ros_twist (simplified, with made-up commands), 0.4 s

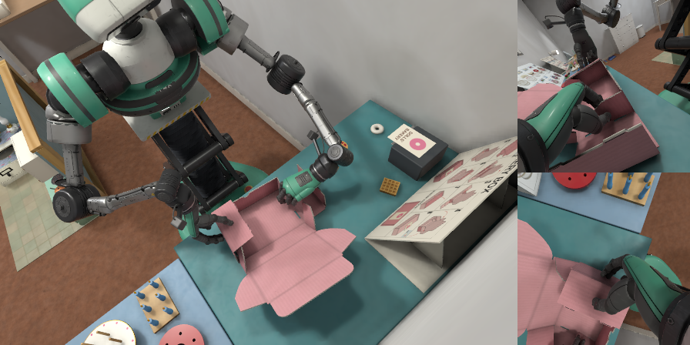R 484 -111 826, 39 63 -67, -9 -69 -71, 49, tips 15 16 125, 21 78 125, 4 82 126, -10 40 66, -21 39 60. L 496 100 773, -23 -30 -93, 16 93 -34, 0, tips 18 -42 122, 25 -52 126, 6 -53 127, -10 -42 56, -22 -42 50. Camera 921 -145 1633, -53 23 -82, 60 78 -17

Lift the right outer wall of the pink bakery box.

right_twist: {linear: {x: 0.001, y: 0.004, z: -0.016}, angular: {x: -0.61, y: 0.08, z: 0.00}}
right_gripper: {position: 0.045}
right_thumb: {thumb_x: -0.001, thumb_y: 0.007, thumb_z: 0.000}
right_index: {index_x: 0.008, index_y: -0.007, index_z: 0.002}
right_middle: {middle_x: 0.006, middle_y: 0.014, middle_z: 0.001}
right_ring: {ring_x: 0.000, ring_y: 0.000, ring_z: 0.000}
right_little: {little_x: 0.000, little_y: 0.000, little_z: 0.000}
left_twist: {linear: {x: 0.000, y: 0.001, z: 0.000}, angular: {x: 0.00, y: 0.00, z: 0.00}}
left_gripper: {position: 0.000}
left_thumb: {thumb_x: -0.003, thumb_y: 0.021, thumb_z: 0.019}
left_index: {index_x: 0.004, index_y: -0.011, index_z: 0.007}
left_middle: {middle_x: 0.000, middle_y: -0.011, middle_z: 0.007}
left_ring: {ring_x: 0.000, ring_y: -0.002, ring_z: 0.000}
left_little: {little_x: 0.000, little_y: 0.000, little_z: 0.000}
